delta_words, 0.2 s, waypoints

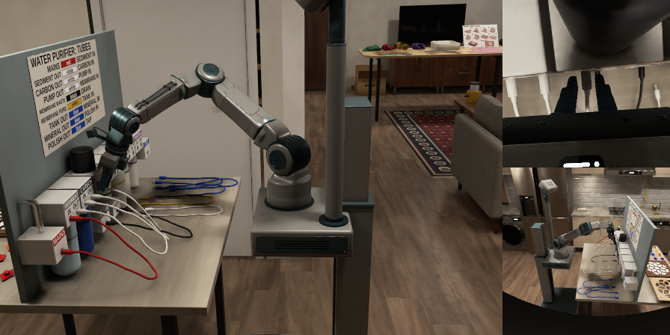R -481 565 1483, -41 91 4, 9 0 100, 24. Base. Camera 768, -1 33 94, 100 4 0

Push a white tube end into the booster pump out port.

R right 24 up 24 away 14 ccw 1 B500500500
